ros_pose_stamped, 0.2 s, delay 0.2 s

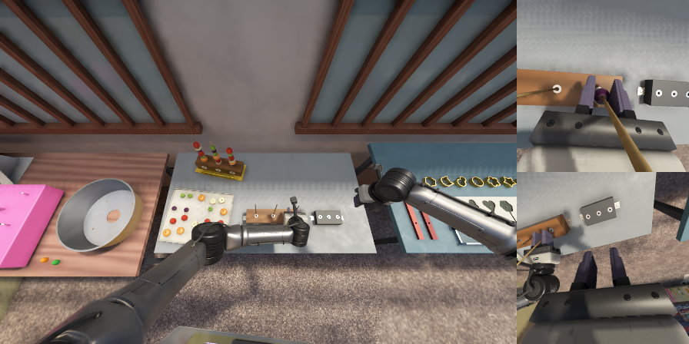R 436 -355 318, 0 0 -100, 0 -100 0, 24. L 420 -135 122, 63 1 -78, 2 -100 0, 25. Base. Head 6 64. Camera 221 6 941, 43 4 -90, 10 -99 0
right_pose: {position: {x: 0.4360, y: -0.3546, z: 0.3182}, orientation: {x: 1.000, y: 0.000, z: 0.000, w: 0.000}}
right_gripper: {position: 0.0242}
left_pose: {position: {x: 0.4199, y: -0.1349, z: 0.1216}, orientation: {x: -0.943, y: -0.008, z: -0.334, w: 0.004}}
left_gripper: {position: 0.0249}
base: {forward: 0.0000, left: 0.0000, turn_left: 0.000}
head: {pan: 0.101, tilt: 1.122}

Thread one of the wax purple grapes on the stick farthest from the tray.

right_pose: {position: {x: 0.4360, y: -0.3545, z: 0.3180}, orientation: {x: 1.000, y: 0.000, z: 0.001, w: 0.000}}
left_pose: {position: {x: 0.4184, y: -0.1350, z: 0.0825}, orientation: {x: -0.943, y: -0.008, z: -0.333, w: 0.003}}
left_gripper: {position: 0.0200}
base: {forward: 0.0000, left: -0.0001, turn_left: 0.000}
head: {pan: 0.102, tilt: 1.122}
